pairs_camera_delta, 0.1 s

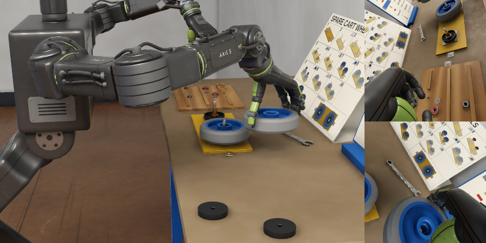R 203 -11 1345, 5 94 34, 73 -27 63, 96, tips 15 -22 118, 22 112 121, 4 111 124, -13 106 122, -29 103 103. L 56 -199 1879, 2 95 31, -58 -24 78, 11, tips 17 -29 106, 17 -65 108, 7 -44 74, -10 -40 66, -21 -39 60. Base. Camera 508, -2 -95 -31

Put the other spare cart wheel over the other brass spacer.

R: position x=-17 y=-27 z=+40 rotation rx=+0.4 ry=-0.1 rz=+0.3 thumb thumb_x=-4 thumb_y=+12 thumb_z=+3 index index_x=-2 index_y=-20 index_z=+5 middle middle_x=+1 middle_y=-12 middle_z=+2 ring ring_x=+1 ring_y=-8 ring_z=+2 little little_x=+0 little_y=+0 little_z=+0 | L: position x=+0 y=+0 z=+0 thumb thumb_x=+0 thumb_y=+1 thumb_z=+0 index index_x=+0 index_y=-1 index_z=+0 middle middle_x=+0 middle_y=+0 middle_z=+0 ring ring_x=+0 ring_y=+0 ring_z=-1 little little_x=+0 little_y=+0 little_z=+0 | base forward=+0 left=+0 turn_left=+0.0
